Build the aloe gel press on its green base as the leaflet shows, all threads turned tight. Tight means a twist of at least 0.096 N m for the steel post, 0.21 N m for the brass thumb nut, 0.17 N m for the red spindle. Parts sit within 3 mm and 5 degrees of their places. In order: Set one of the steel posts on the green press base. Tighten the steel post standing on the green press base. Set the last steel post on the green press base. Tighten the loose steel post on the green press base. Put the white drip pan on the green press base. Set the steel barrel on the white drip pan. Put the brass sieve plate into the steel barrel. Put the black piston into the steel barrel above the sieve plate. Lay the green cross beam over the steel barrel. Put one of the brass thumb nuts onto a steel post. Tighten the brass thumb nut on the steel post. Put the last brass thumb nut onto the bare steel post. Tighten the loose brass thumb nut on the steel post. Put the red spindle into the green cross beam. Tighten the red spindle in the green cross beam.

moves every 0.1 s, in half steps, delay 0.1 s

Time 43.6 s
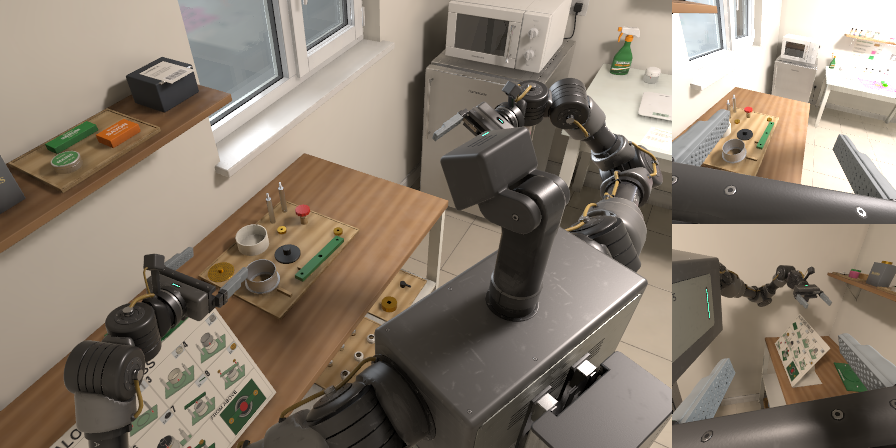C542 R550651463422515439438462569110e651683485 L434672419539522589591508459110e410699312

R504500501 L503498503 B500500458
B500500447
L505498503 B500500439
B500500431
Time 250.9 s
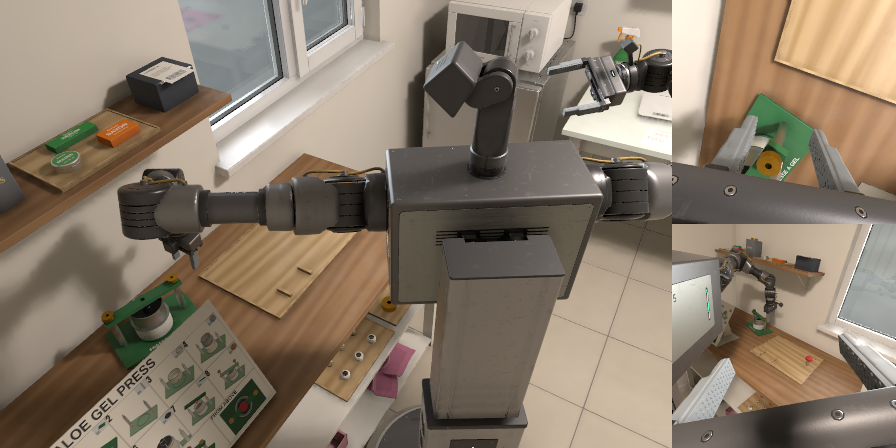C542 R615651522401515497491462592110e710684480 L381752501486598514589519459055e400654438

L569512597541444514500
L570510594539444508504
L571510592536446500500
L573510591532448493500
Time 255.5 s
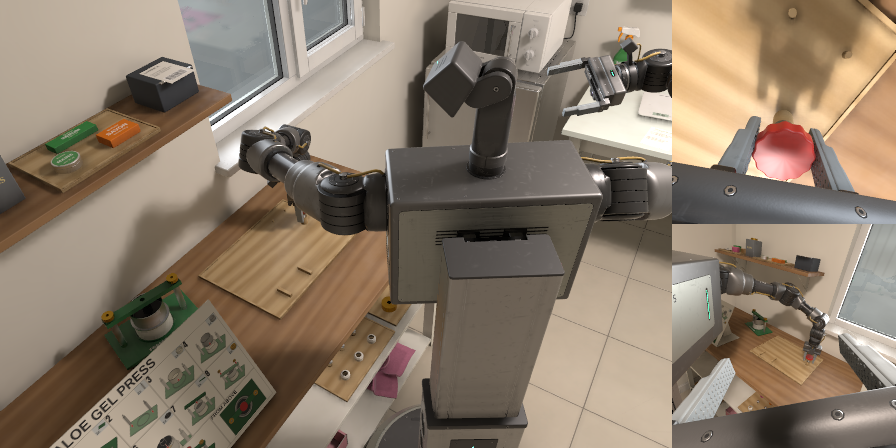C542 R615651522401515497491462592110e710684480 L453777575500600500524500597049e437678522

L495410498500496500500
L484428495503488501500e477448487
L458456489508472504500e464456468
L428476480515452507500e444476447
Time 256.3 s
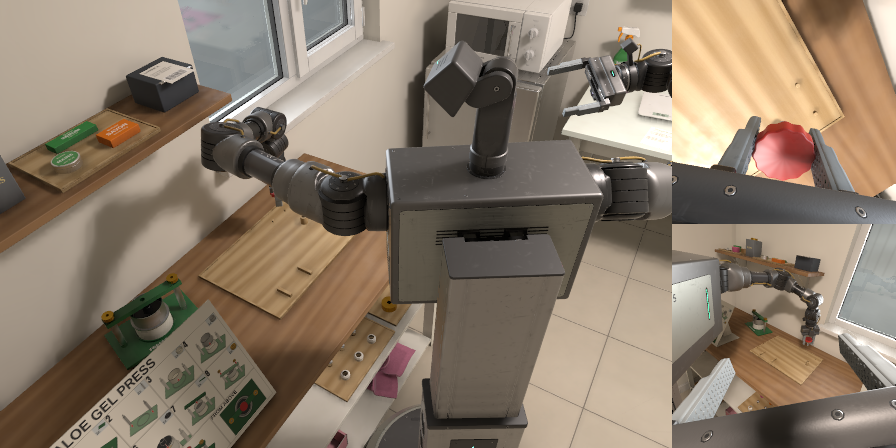C542 R615651522401515497491462592110e710685480 L432757569491599515476483596049e419667506

L383484461534420495500
L388486456535422490500
L390484449535420484500
L395486439533418478500
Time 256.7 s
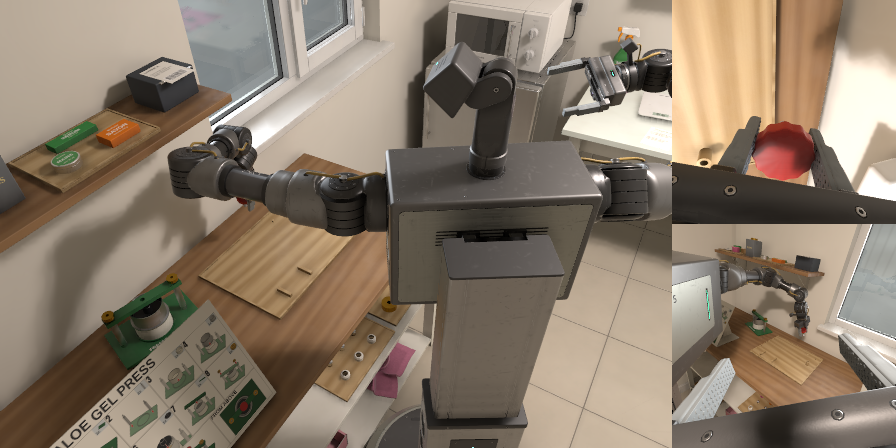C542 R615651522401515497491462592110e710685480 L405753560481593533423465553049e404668478

L401488426527416474500
L411490418523418469500
L421490411518418466500
L429492402513416464500
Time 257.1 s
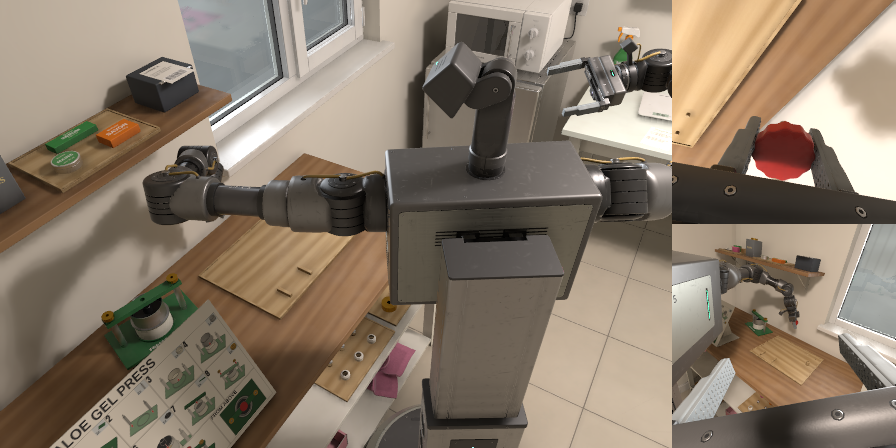C542 R615651522401515497491462592110e710685480 L384751544478590537402480491049e400667458

L439494394509416463500
L445496388502418463500
L454498385498420463500
L460498383494420464500
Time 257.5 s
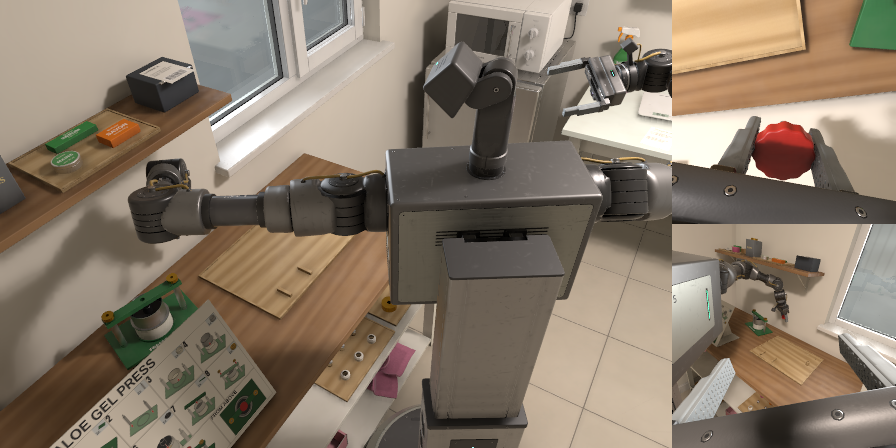C542 R615651522401515497491462592110e710685480 L372750524481593531420503441049e399665446

L461498380489418468500
L462498382488418472500e503502472
L461498380485416475500
L462498382484416478500
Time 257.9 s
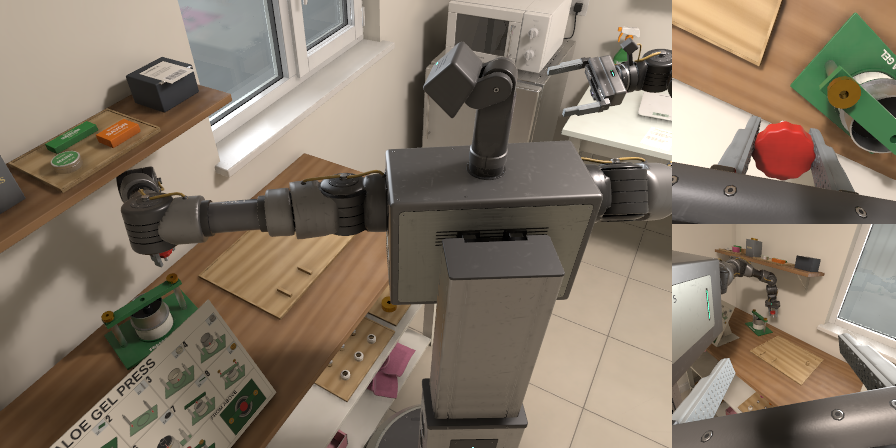C542 R615651522401515497491462592110e710684480 L362749496491599514478512403049e400664436

L465500391483424482500
L472502410485438488500
L477510440489460493500
L485516467495482498500
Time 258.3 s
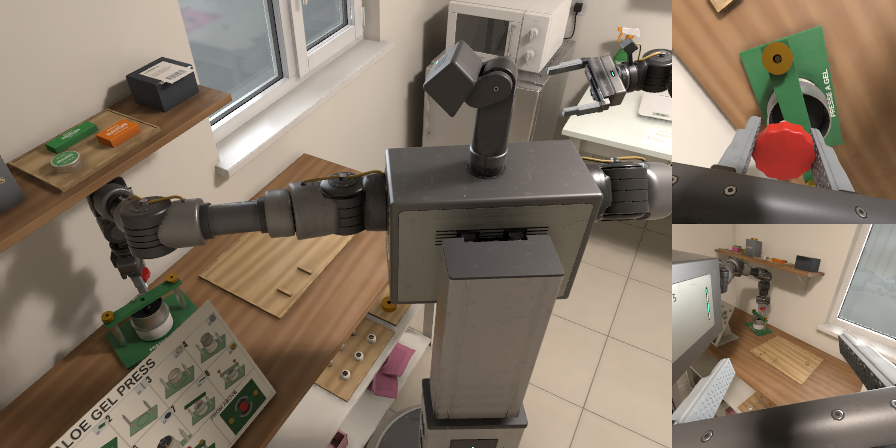C542 R615651522401515497491462592110e710684480 L356749476499600502527502404049e400663436

L492512488
hold
hold
L502498499500500500500
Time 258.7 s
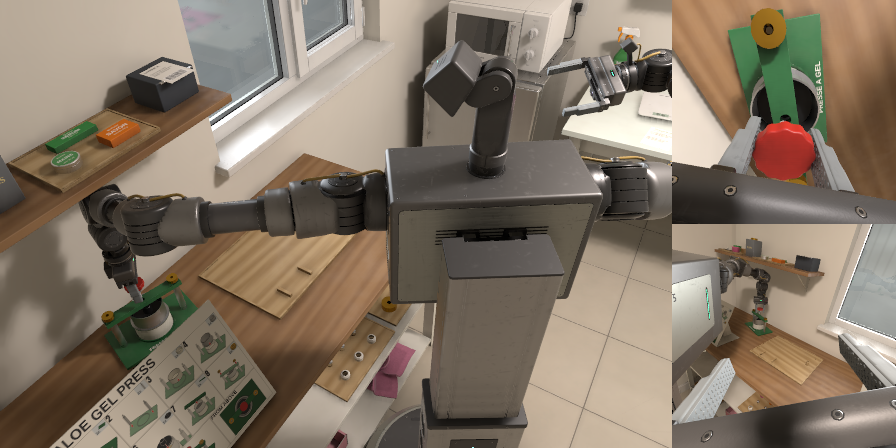C542 R615651522401515497491462592110e710684480 L353752472500600500534500406049e399664437

L502500499
L503502501
L504504501
hold
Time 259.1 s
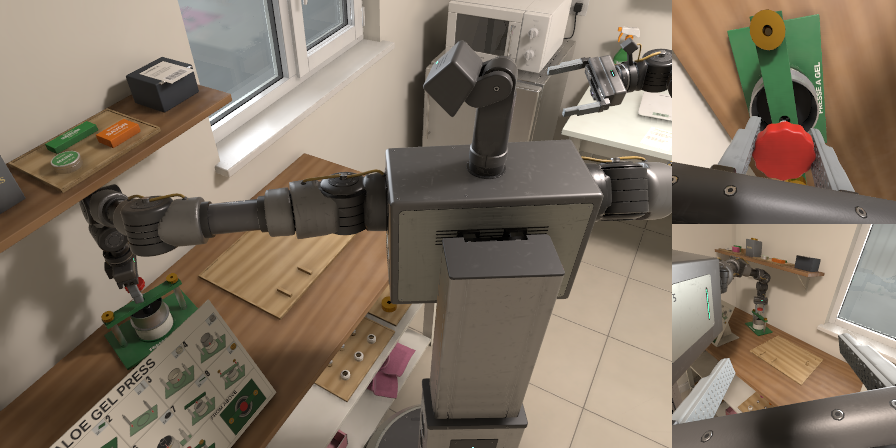C542 R615651522401515497491462592110e710684480 L354752472500600500534500406049e400664437

L502502499
L502510499
L500516500500508500500
L500512500500550500500
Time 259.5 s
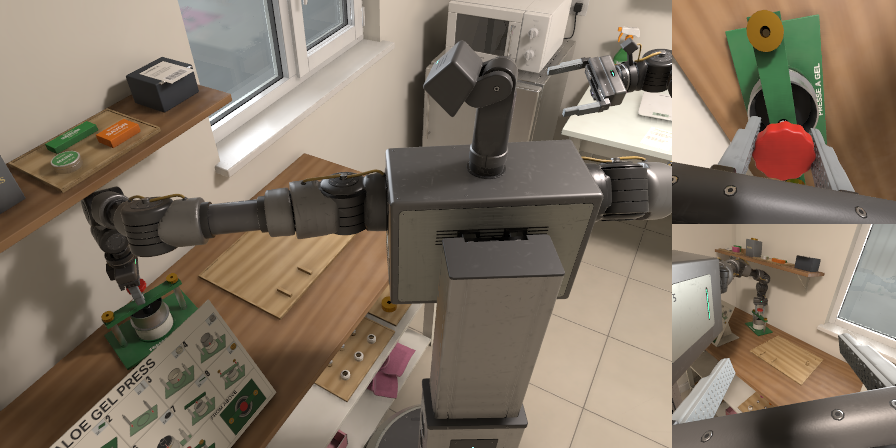C542 R615651522401515497491462592110e710684480 L354754471500600500532500405049e399664437

L500506500500594500500
L500506500500614500500
L500506500500620500500
L501506502500622500500
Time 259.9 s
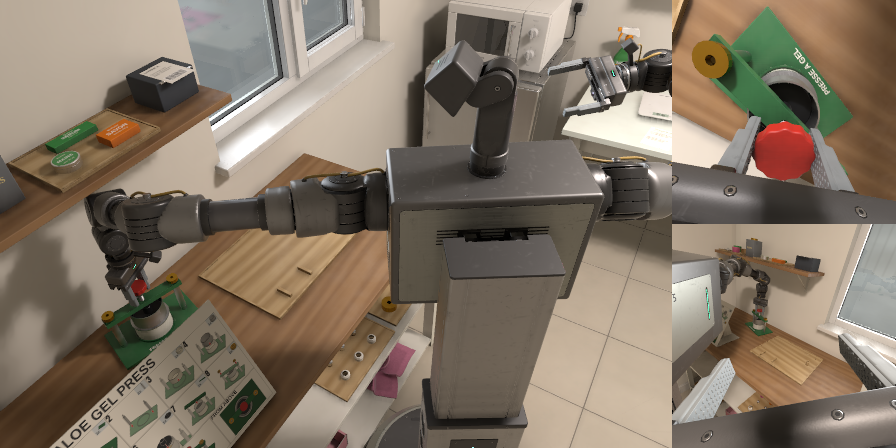C542 R616651522401515497491462592110e710684480 L354755471500600500469500405049e399662438

L501506502500622500500
L501506502500622500500
L501506502500622500500e501498504
L503506501499622498500
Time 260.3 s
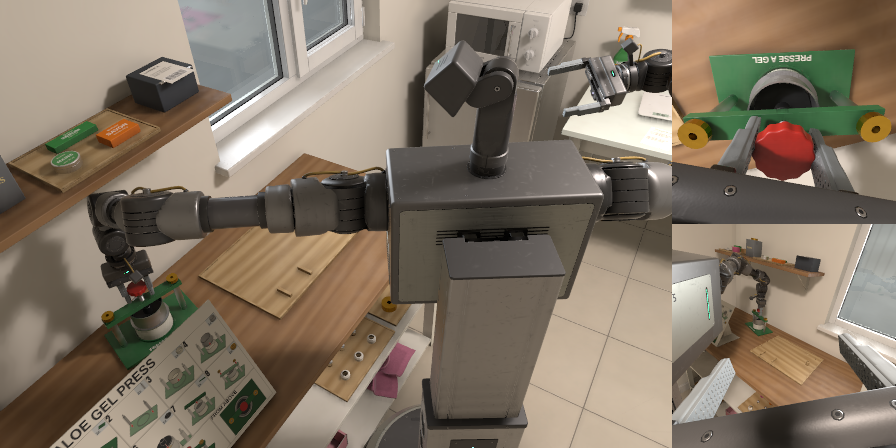C542 R615651522401515497491462592110e710684480 L354755471500600500406500465049e399660438

L503506501499622498500
L503506501500622500500
L503506501500622500500
L503506501499620498500
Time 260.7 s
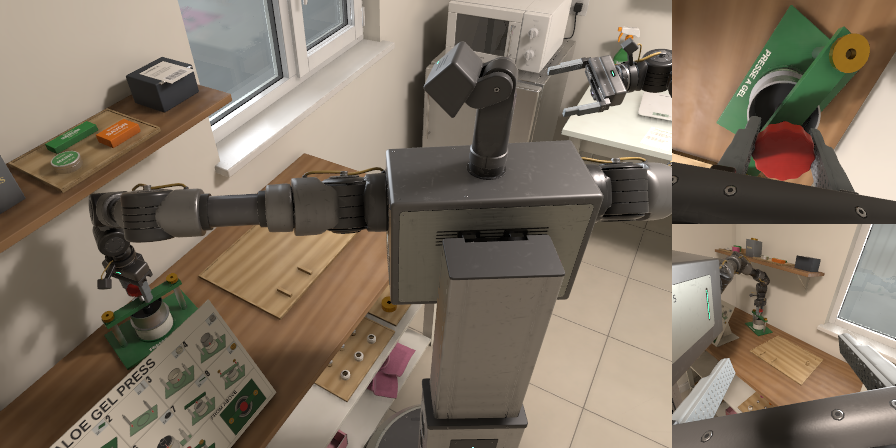C542 R615651522401515497491462592110e710684480 L354755471500600500414499551049e400658439

L503506501499622498500
L503506501500622500500e499498504
L503506501498622501500
L503506501498622501500
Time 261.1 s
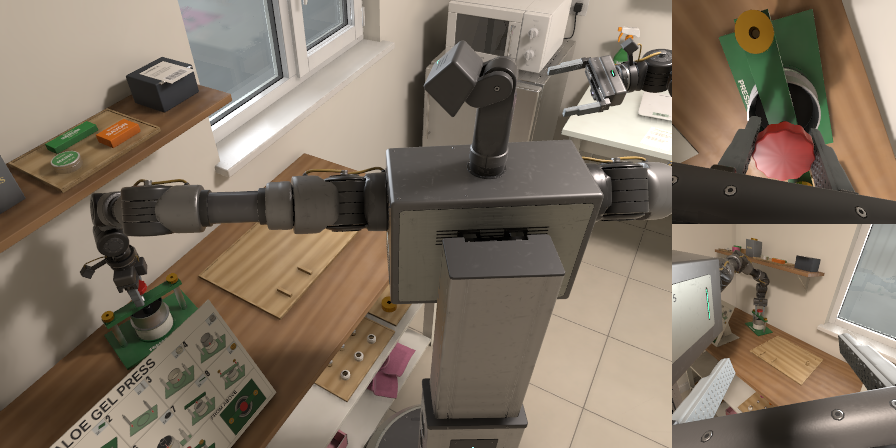C542 R615651522401515497491462592110e710684480 L354755471500600500485500599049e400656440

L504506501500622500500
L504506501499622498500
L504506499497622499500
L502506499500624500500
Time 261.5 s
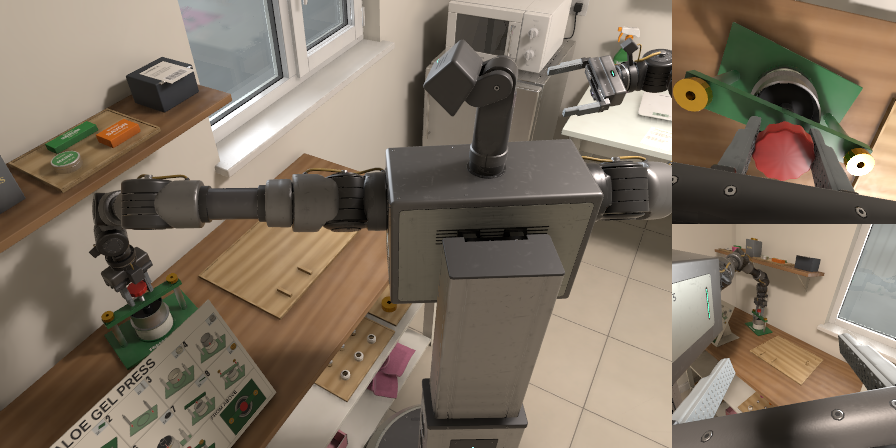C542 R615651522401515497491462592110e710684480 L354755472500600500567500574049e400654441

L502506499500622500500
L502506499500620500500e501492508
L502506499500620500500
L502506499500622500500
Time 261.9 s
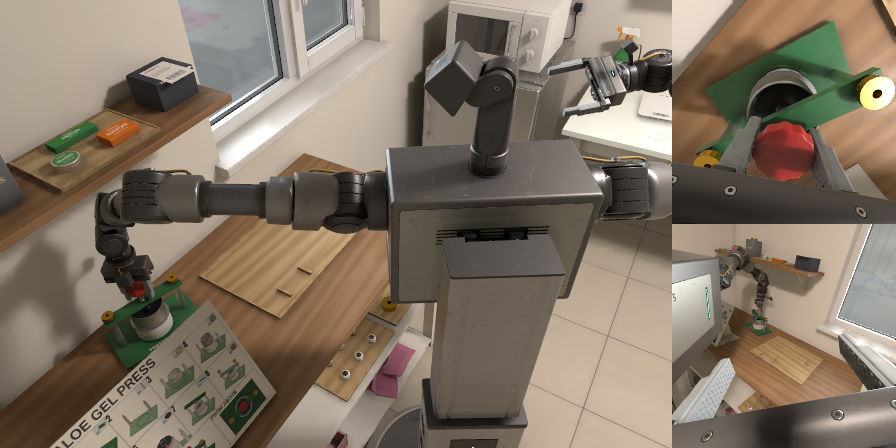C542 R615651522401515497491462592110e710684480 L354755472500600500600500494049e400652443

L502506499500614500500
L502506499500572500500
Le499504498
L502506499500506500500
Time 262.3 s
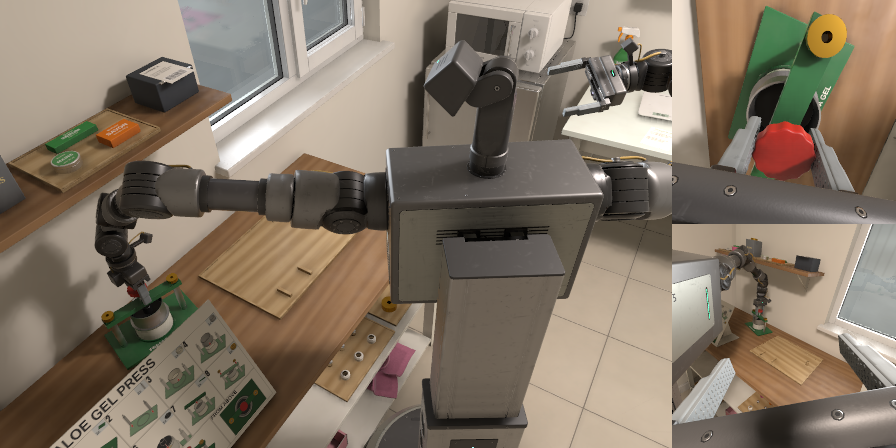C542 R615651522401515497491462592110e710684480 L354756472500600500576500435049e400649445

hold
hold
L502506499500500500515
hold
hold
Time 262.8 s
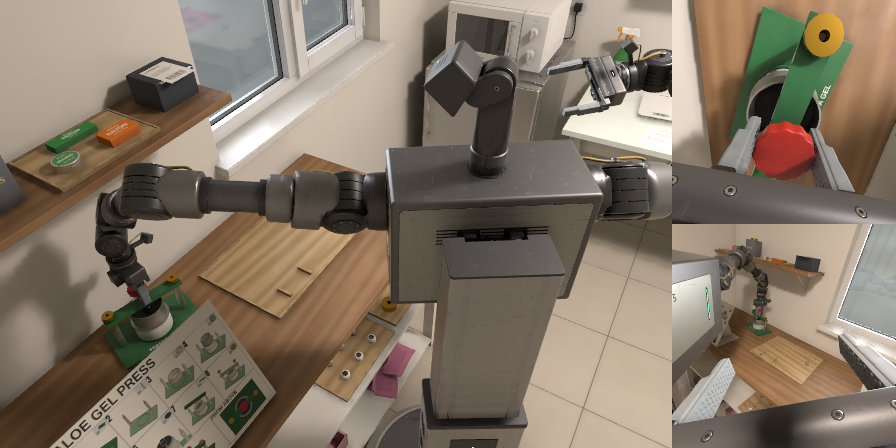C542 R615651522401515497491462592110e710684480 L354756471500600500575500434051e400650445

hold
hold
hold
L500498500500492500500
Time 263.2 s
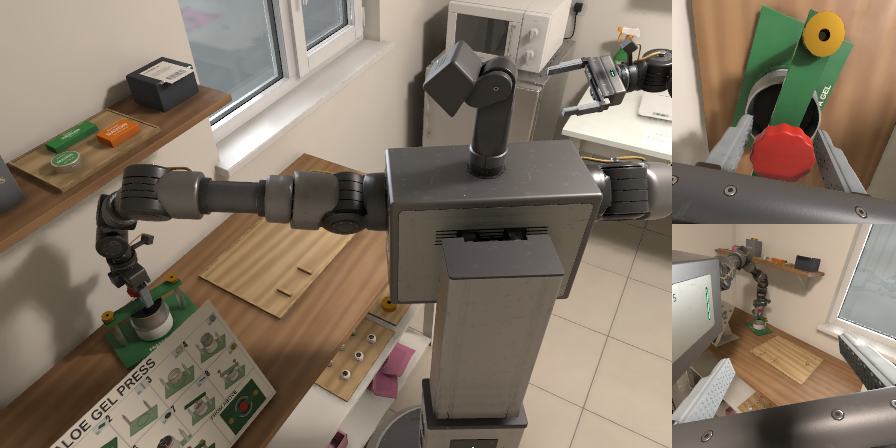C542 R615651522401515497491462592110e710684480 L354757471500600500575500434064e400650445

L500498500500450500500
L500500500500406500500
L500500500500384500500
L500498500500380500500
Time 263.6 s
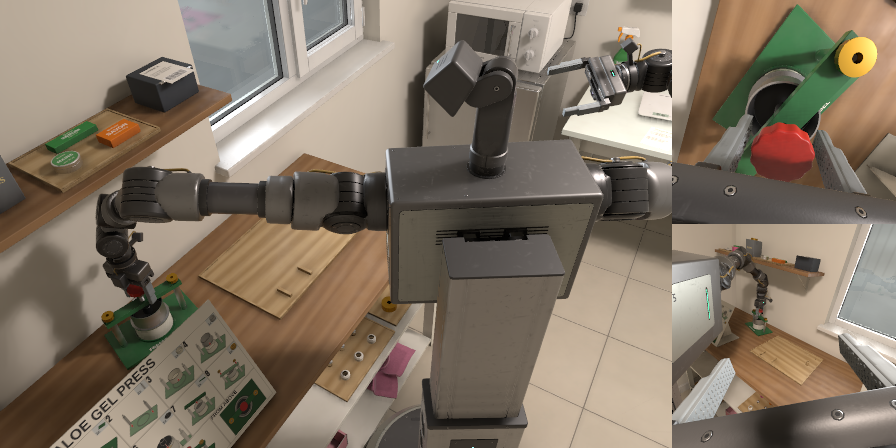C542 R615651522401515497491462592110e710684480 L354756471500600500597500475064e400651444

L500498500500376500500
L500498500498378501500
L500498500500380500500
L499500498500380500500e499518490
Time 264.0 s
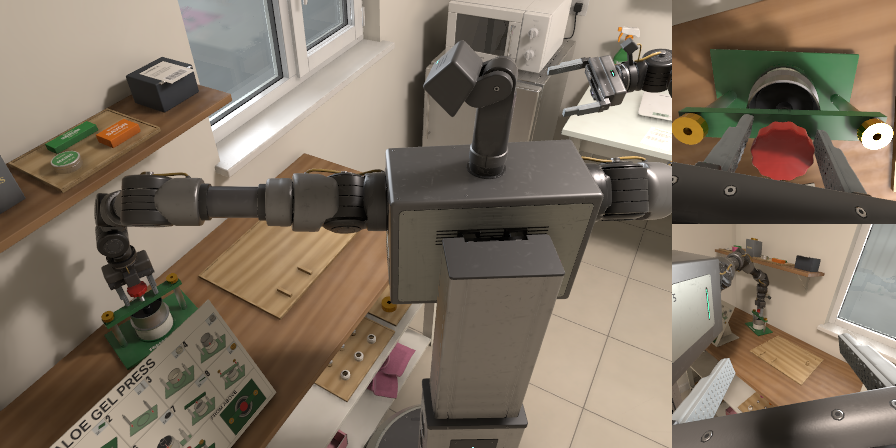C542 R615651522401515497491462592110e710684480 L354756472500600500580500560064e400653442

L499498498500380500500
L501498502500380500500
L500498500500378500500
L500500500500378500500
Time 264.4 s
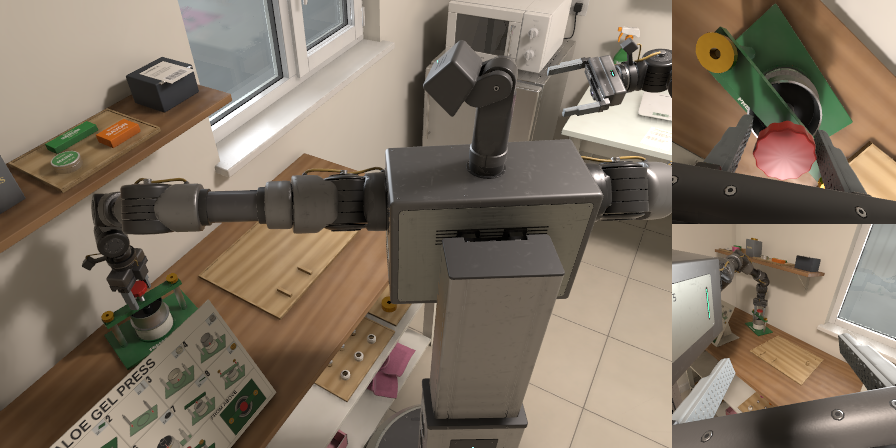C542 R615651522401515497491462592110e710684480 L354756471500600500492500600064e400656440

L500500500500378500500
L500498500500378500500
L500498500500380500500
L500498500500380500500
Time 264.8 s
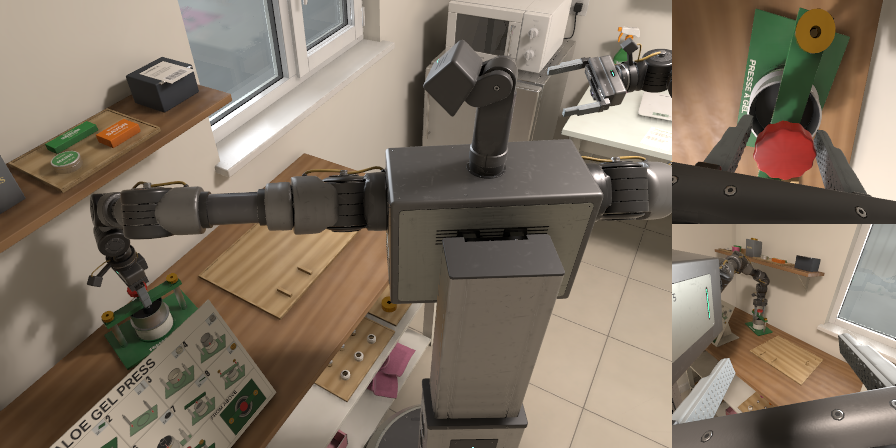C542 R615651522401515497491462592110e710684480 L354755471500600500423500564064e399657439

L502500499500380500500e501516496
L500498500500378500500
L501498502500378500500
L500498500500378500500
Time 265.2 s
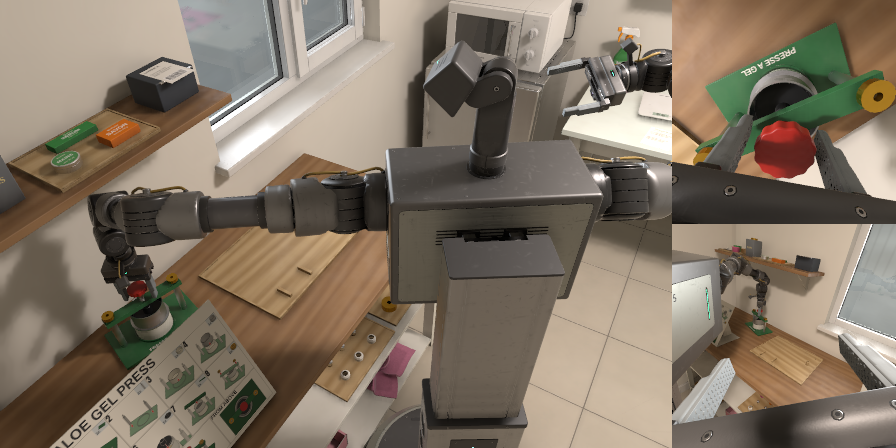C542 R615651522401515497491462592110e710684480 L354755471500600500402500480064e399660438

L502500499500378500500
L501498497500380500500
L500498500500380500500
L500498500500386500480
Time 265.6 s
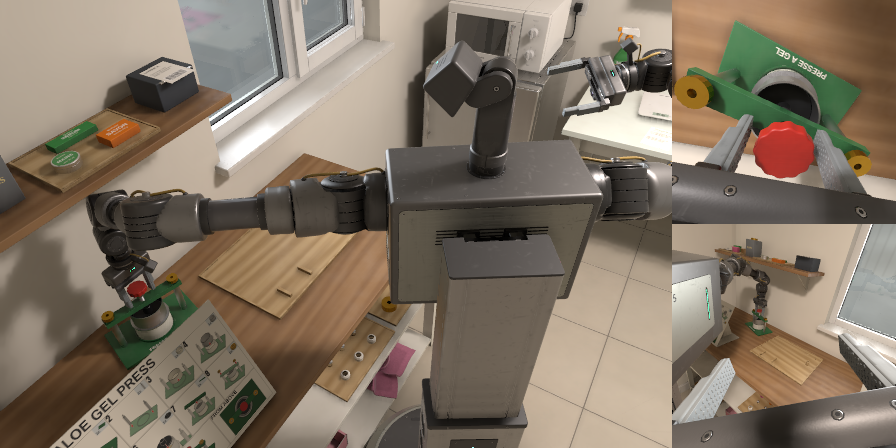C542 R615651522401515497491462592110e710684480 L354755471500600500454500411064e399661438

L501500502500428500500e497514499
L500500500500472500500
hold
hold
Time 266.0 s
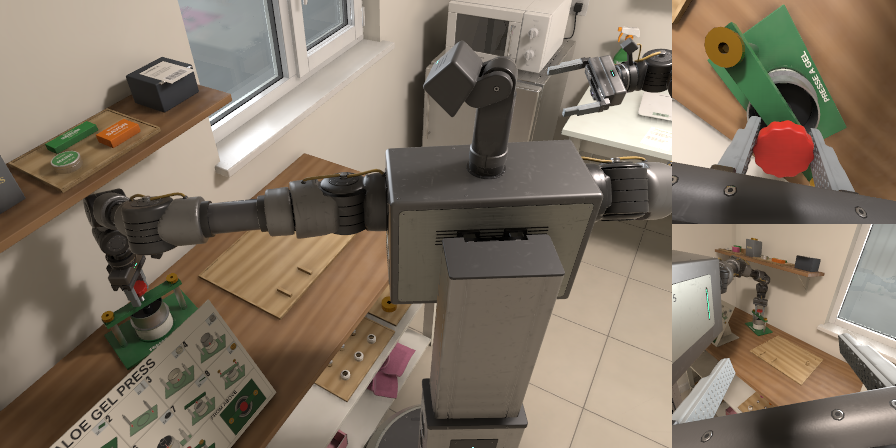C542 R615651522401515497491462592110e710684480 L354755471500600499496499400049e399663437

hold
L500500500502550499500
L500500500502598499500
L500502500500618500500
L500502500500618500500
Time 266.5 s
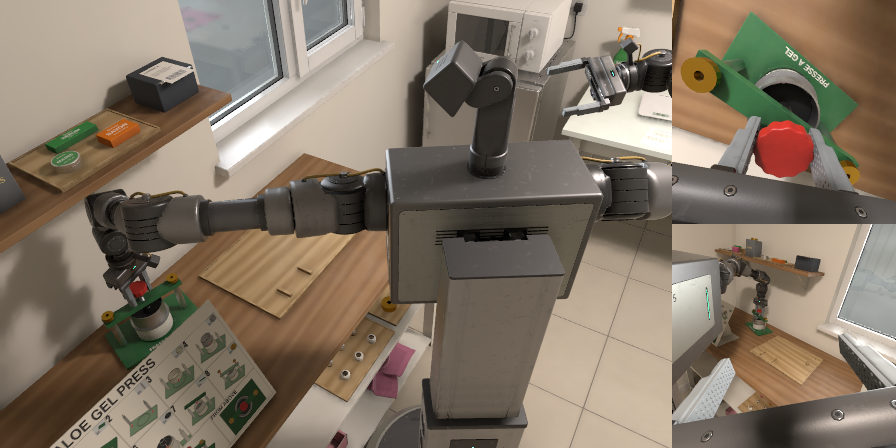C542 R615651522401515497491462592110e710684480 L354755471500600500452500412049e399662438

L500502500500618500500
L501502502499620498500
L501502502499622498500
L501502502500620500500
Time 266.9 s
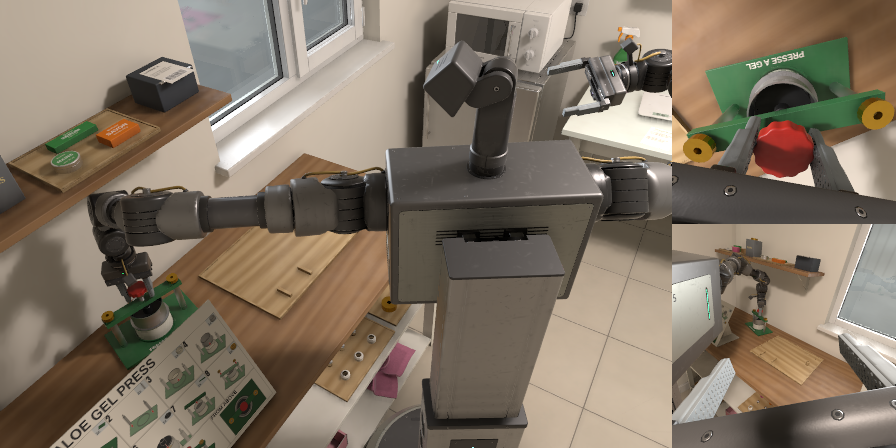C542 R615651522401515497491462592110e710684480 L354755471500600499402500482049e399660438

L503502501500620500500e501496502
L503502501499618498500
L503502501499620498500
L503502501499620498500
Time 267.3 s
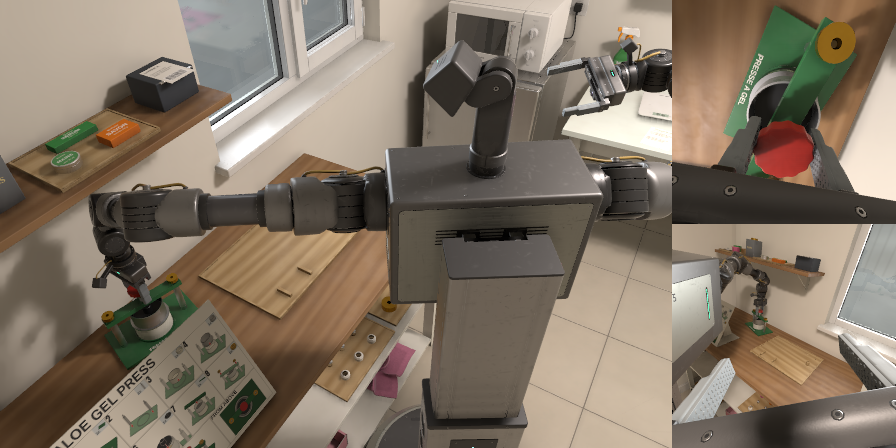C542 R615651522401515497491462592110e710684480 L354755471500600500423500564049e399658439

L503502501499622498500
L504502501499620498500
L504502499500620500500
L504502499498620501500e501492502
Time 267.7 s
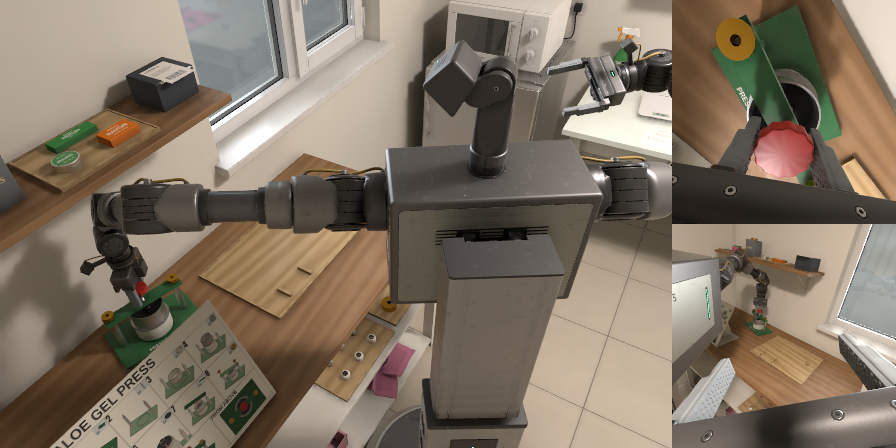C542 R615651522401515497491462592110e710684480 L354755471500600501513499599049e400655441

L504502499498620501500
L504502499500620500500
L504502499500620500500
L504502499498618501500
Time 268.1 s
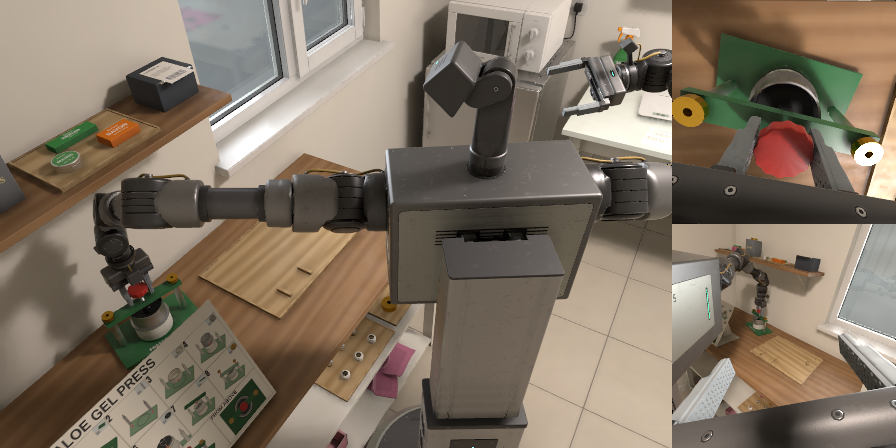C542 R615651522401515497491462592110e710684480 L354756472500600500585500552049e400653442

L504502499498620501500e500494506
L501502497500620500500
L501502497500620500500
L501502497500620500500
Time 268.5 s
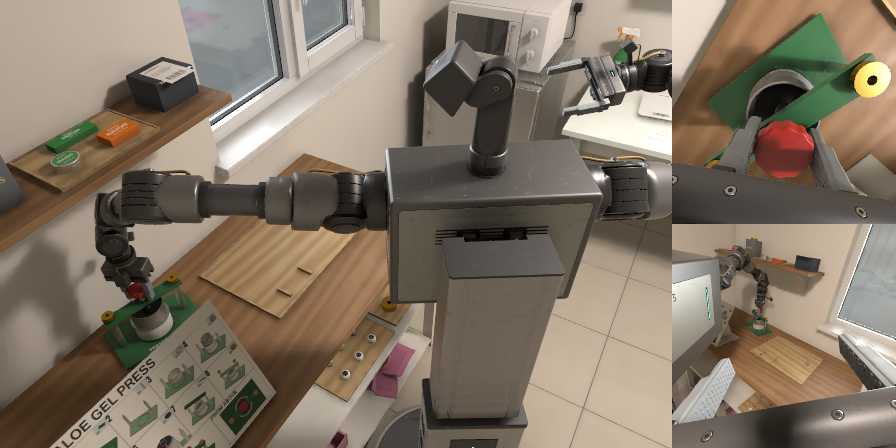C542 R615651522401515497491462592110e710684480 L354756472500600500594500467049e400651444

L501502497500618500500
L501502497500612500500
L499502498500570500500
L499502498500526500500
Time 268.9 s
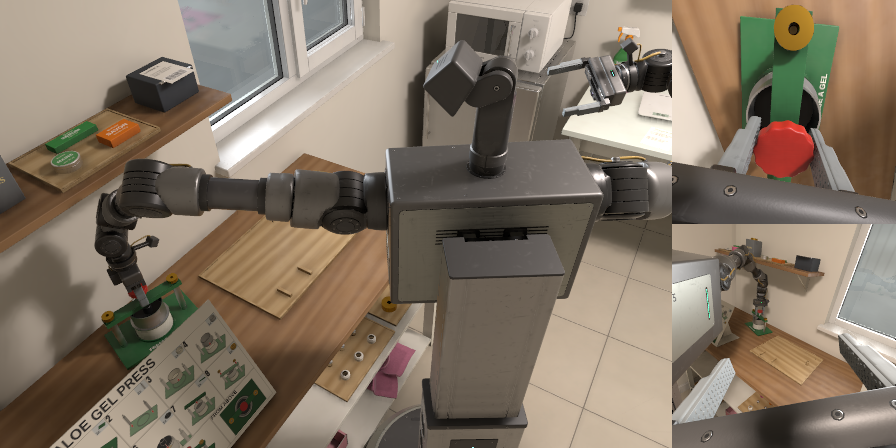C542 R615651522401515497491462592110e710684480 L354756472500600500548500412049e400648447

hold
hold
L499502498500500500515
hold
hold
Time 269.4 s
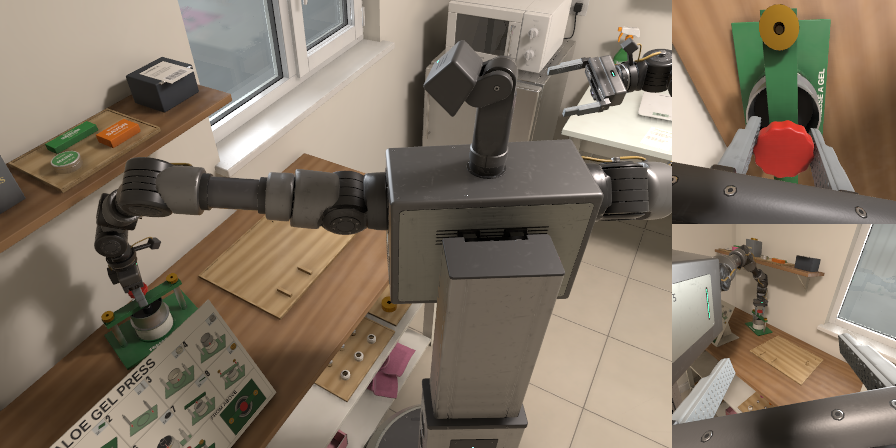C542 R615651522401515497491462592110e710684480 L354756472500600500545500411049e400648447

hold
L500498500500490500500
L500498500500450500500
L500498500498408501500
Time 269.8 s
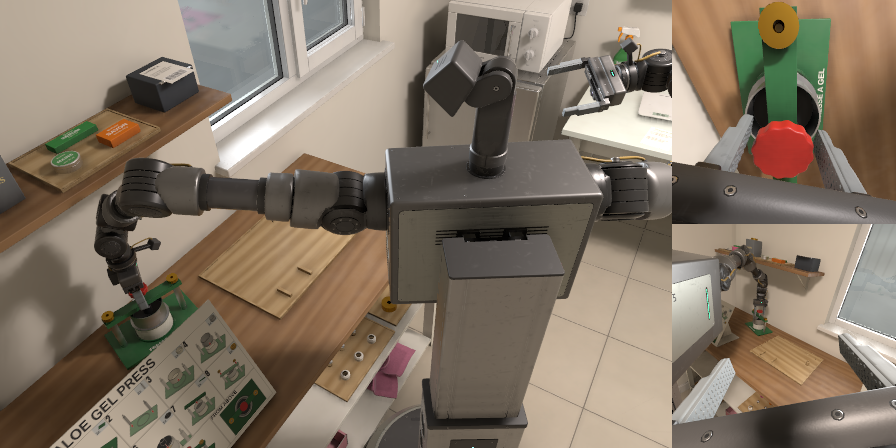C542 R615651522401515497491462592110e710684480 L354756471501600500548500412064e400648447

L500498500498386501500e499516484
L500500500501380502500
L500500500501382502500
L500498500500382500500
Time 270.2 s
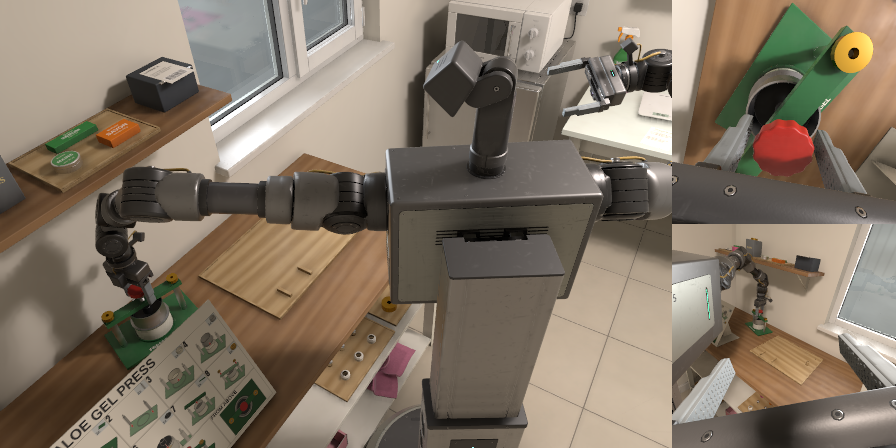C542 R615651522401515497491462592110e710684480 L354756471500600500596500471064e400651444

L500498500500382500500
L500500500500382500500
L500500500500382500500
L500498500500382500500
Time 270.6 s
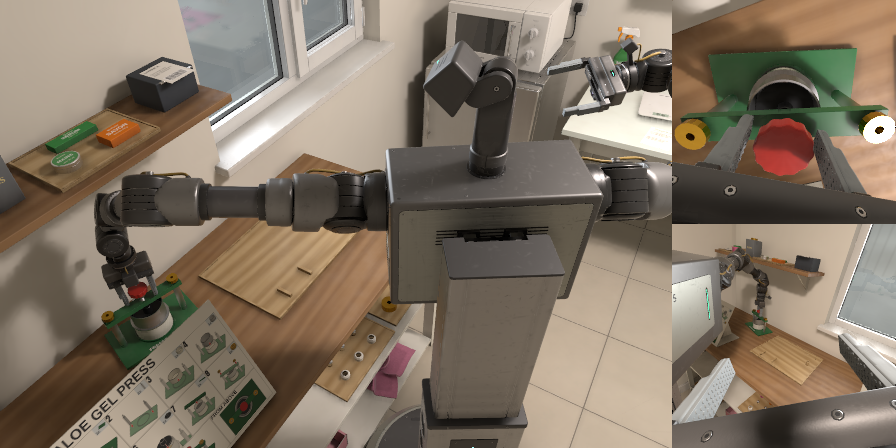C542 R615651522401515497491462592110e710684480 L354756471500600500578500563064e400654442

L500498500500380500500e499518490
L502498499500382500500
L500498500500382500500
L499500498500382500500
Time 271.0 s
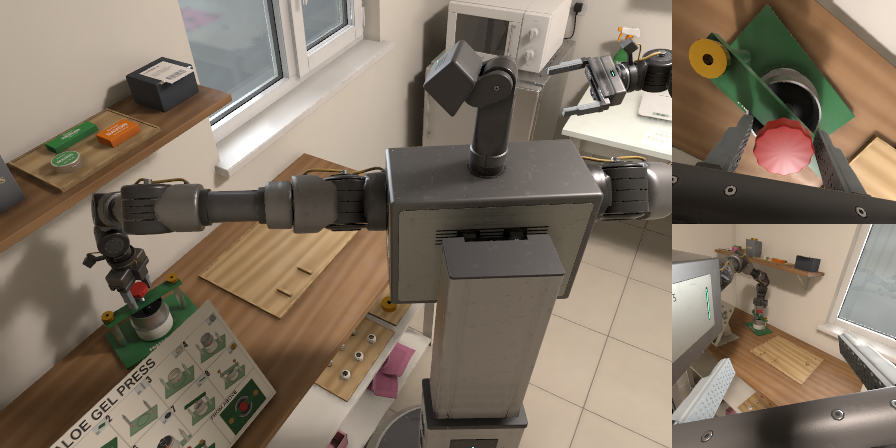C542 R615651522401515497491462592110e710684480 L354755471500600500500500600064e400656440

L500500500500382500500
L502498499500382500500
L501498502500380500500
L500500500500382500500
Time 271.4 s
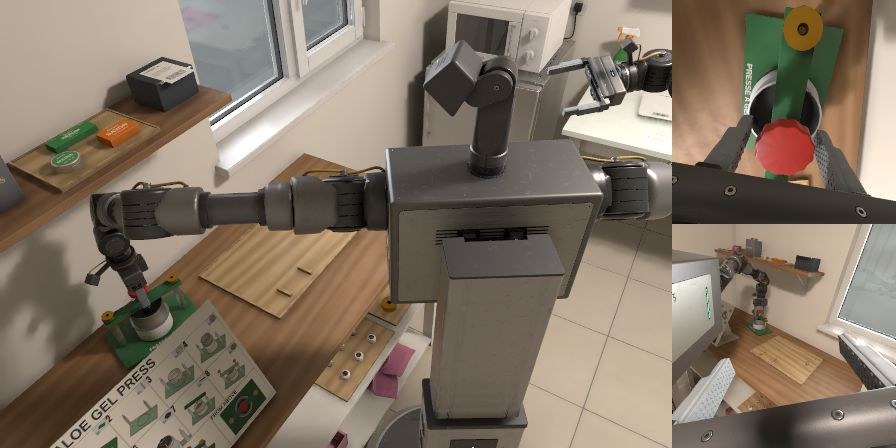C542 R615651522401515497491462592110e710684480 L354755471500600500431500572064e400658439

L500500500500382500500
L500498500499382498500
L500498500500382500500e502516499
L500500500500382500500
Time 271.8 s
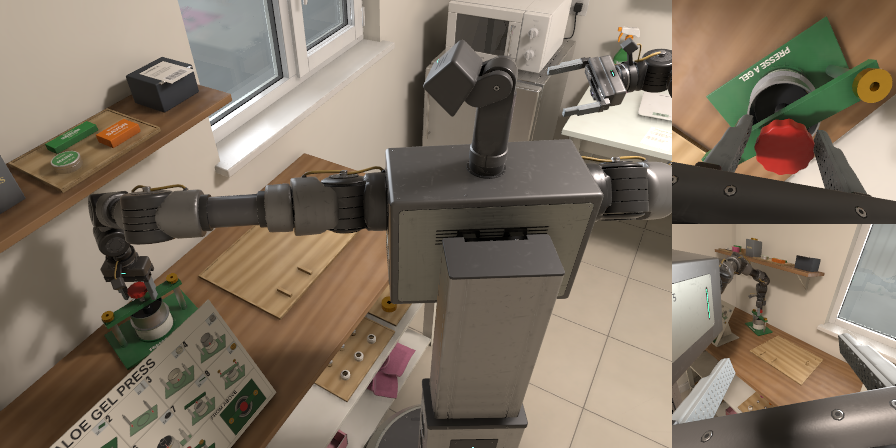C542 R615651522401515497491462592110e710684480 L354755471500600500400500493064e399659439

L500498500500382500500
L502498499500380500500
L503500501500382500500
L500500500500390500500
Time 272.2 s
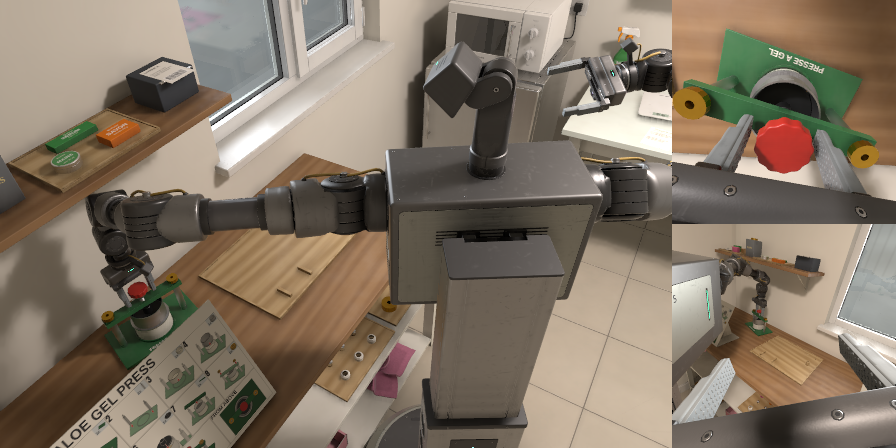C542 R615651522401515497491462592110e710684480 L354755471500600500442500419064e399662438

L500498500500428500500
hold
hold
hold
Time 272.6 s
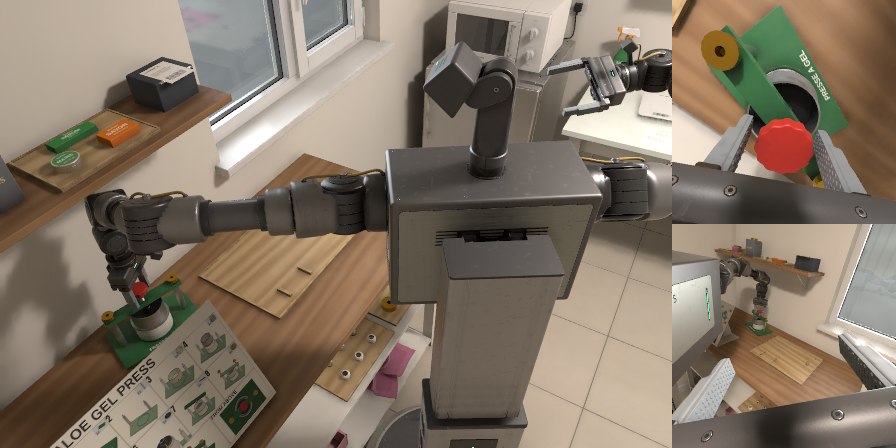C542 R615651522401515497491462592110e710684480 L354755471500600500492500400064e399663437

L500500500500500500481
hold
hold
hold
L500500500
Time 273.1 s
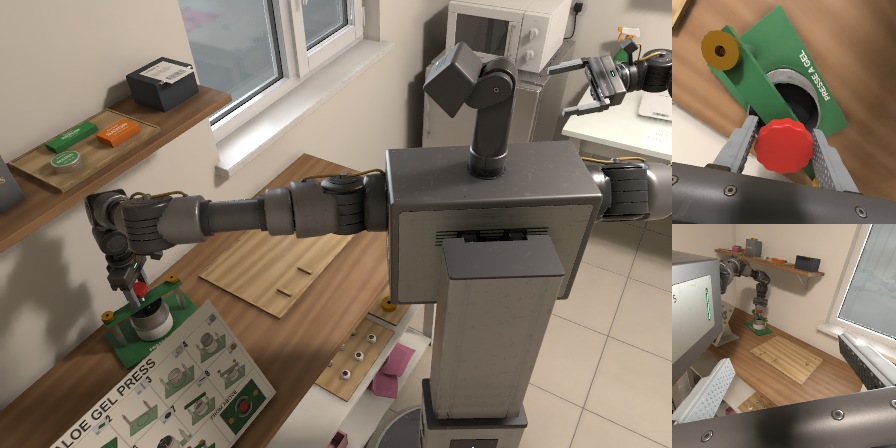C542 R615651522401515497491462592110e710684480 L354755471500600500492500400049e399663438

hold
L500500500500526500495
L500500500500574500500
L500500500500608500500e501500502
